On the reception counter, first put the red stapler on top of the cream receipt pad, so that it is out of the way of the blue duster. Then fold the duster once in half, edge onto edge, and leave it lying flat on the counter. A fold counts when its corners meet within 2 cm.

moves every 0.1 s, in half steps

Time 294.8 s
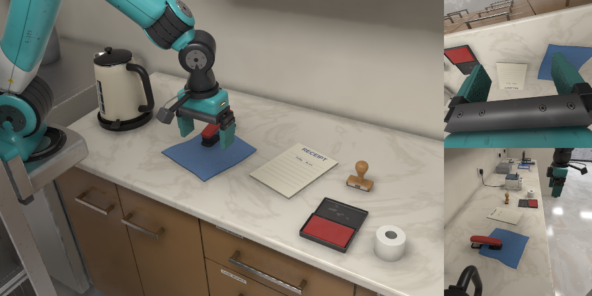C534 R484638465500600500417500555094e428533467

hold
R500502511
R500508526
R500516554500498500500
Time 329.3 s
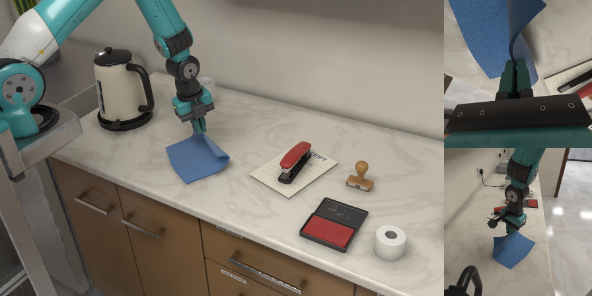C534 R474671527512599506589487544004e448548510

hold
hold
hold
hold
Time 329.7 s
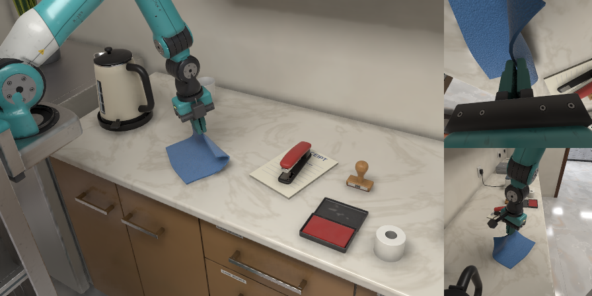C534 R474671527512599506589487544004e448548510

hold
hold
hold
hold
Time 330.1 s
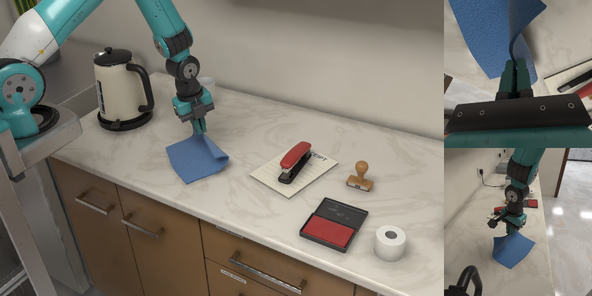C534 R474671527512599506589487544004e448548510

hold
R495502498502500495500
R488504496505502491500
R475506493507506484500
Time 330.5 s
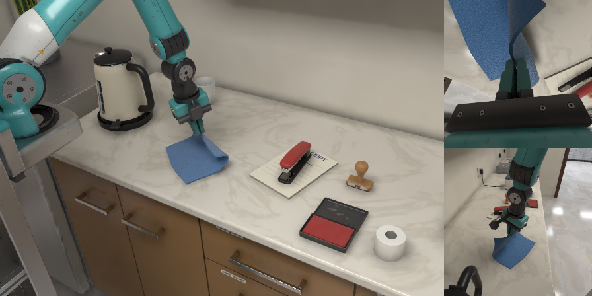C534 R472672527516598509589482542004e448548510

R466510490511508478500
R458518487513506473500
R456526483515504472500
R456534483513502473500
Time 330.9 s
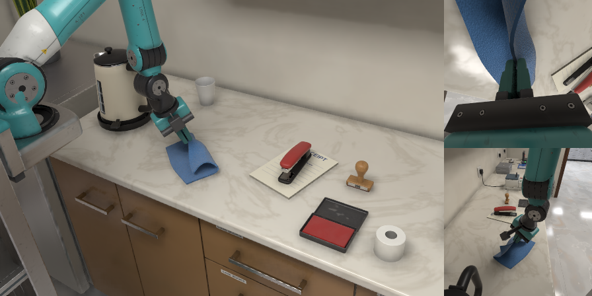C534 R463676523535592517585461536004e446551516

R464538485511500478500
R471538488508500482500
R478536489507500484500
R484530493506500489500
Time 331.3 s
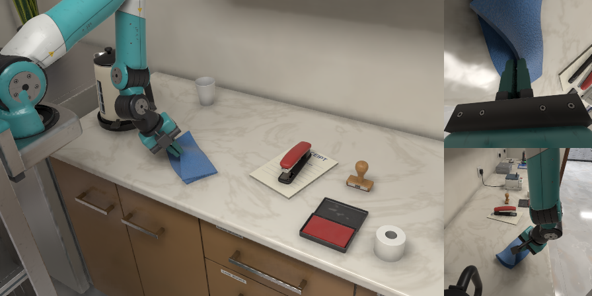C534 R458684521546586522580449533004e445565528

R489520494504500494500
R495510498
hold
R500500500
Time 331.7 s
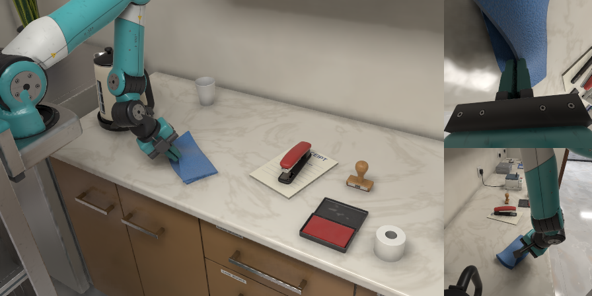C534 R457686520547585523579447532004e444571531

hold
hold
hold
hold
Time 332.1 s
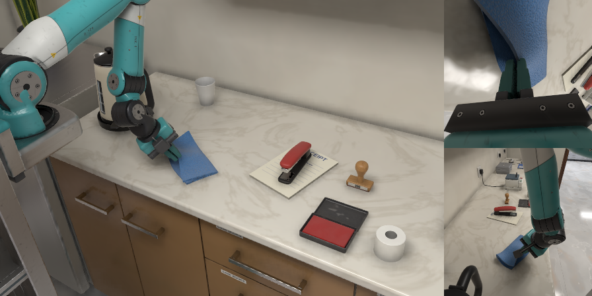C534 R457686520547585523579447532004e444571531

hold
hold
hold
hold
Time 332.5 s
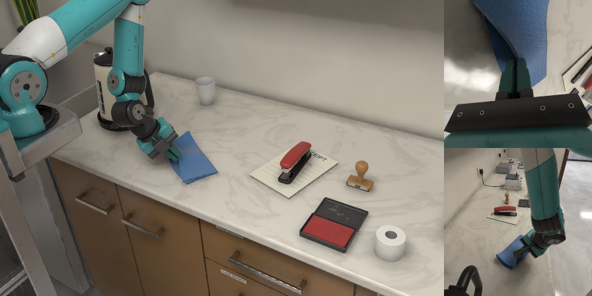C534 R457686520547585523579447532004e444571531

R500500500499500498520
hold
R500500500500500500500
hold
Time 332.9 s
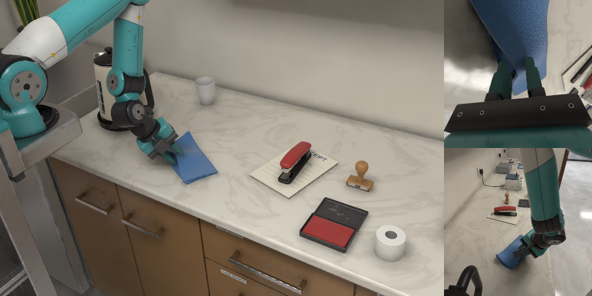C534 R457686520548585523578447532024e443571532

R500498500
R497488499500500504500
R496476500497500510515
R493454505490500519500
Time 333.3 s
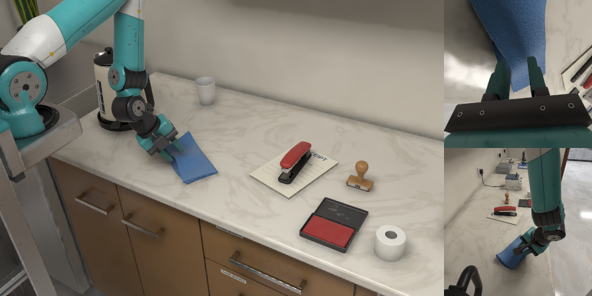C534 R456683520544587521581452533038e444567529

R492436518484500530534
R494432537483500537500
R497440557482500540526
R498446565482500540500
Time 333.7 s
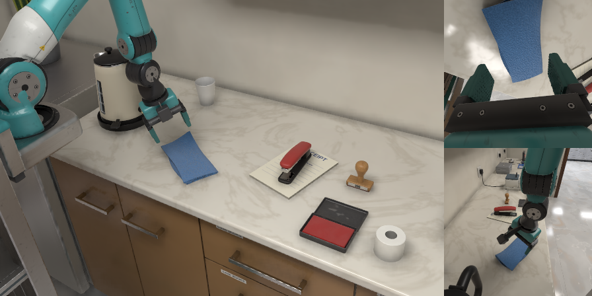C534 R455669529519598509590479538086e438545519

R500452565483500537509
R502466547485500528500
R499476530490500519500
R499488513
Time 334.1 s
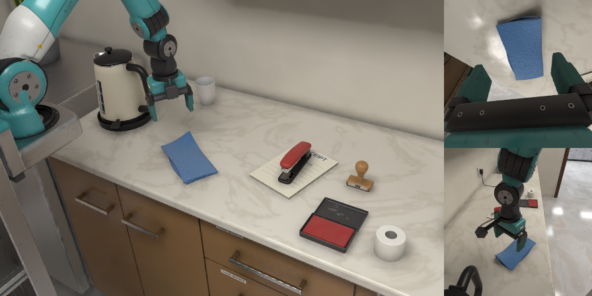C534 R455662538501600500592499539094e434540517

hold
R500500500500500500500
hold
R500502500
R498512501
R495526504
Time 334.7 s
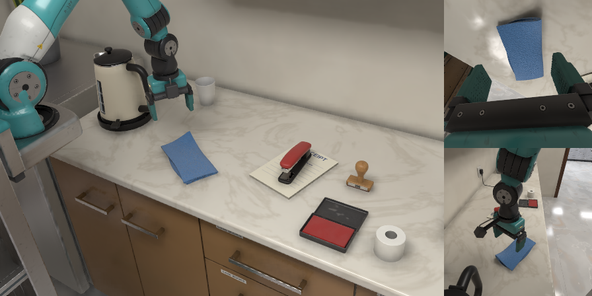C534 R455663538501600500592499539094e435541517

R491552510
R488572513501500502500
R487582512
R490578508
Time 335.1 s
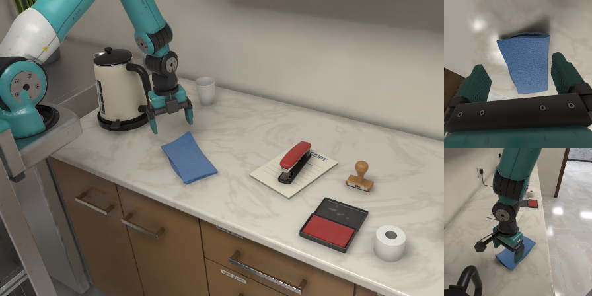C534 R453677541500600500592500539094e439552525

R494566507
R497554503
R500540500
R500532500
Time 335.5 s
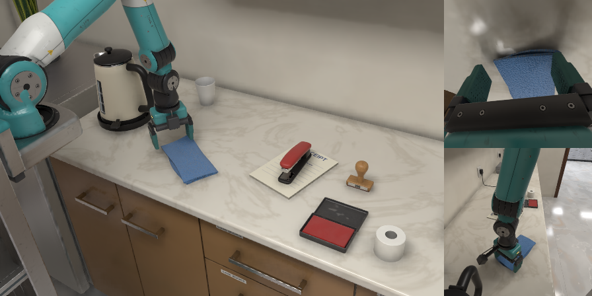C534 R452689542500600500592500539094e442563530

R499518498
hold
R500488500
R501472502
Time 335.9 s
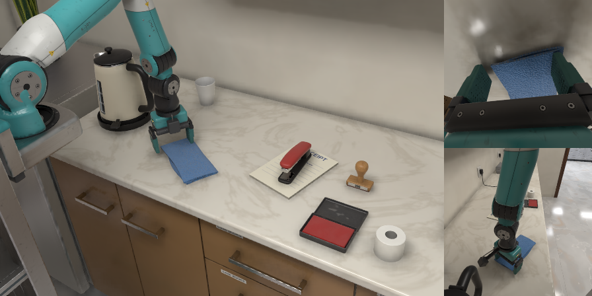C534 R452691541500600500592500539094e442564530

R500448500
R500426500
R500414500
R500414500
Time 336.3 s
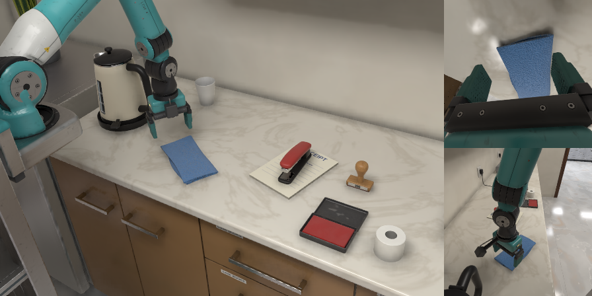C534 R452677542500600500592500539094e438552525

R500432500
R500456500
R500482500
hold
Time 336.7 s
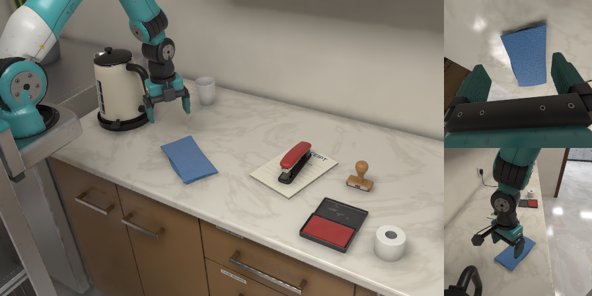C534 R452666541500600500592500539094e434543521

hold
hold
hold
hold
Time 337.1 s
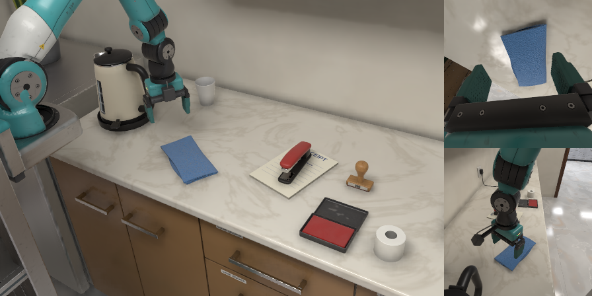C534 R452666541500600500592500539094e434543521

hold
hold
hold
hold
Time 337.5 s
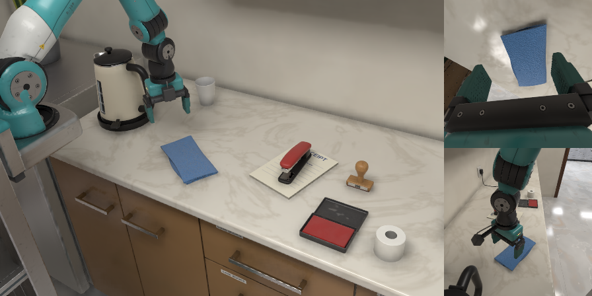C534 R452666541500600500592500539094e434543521

done
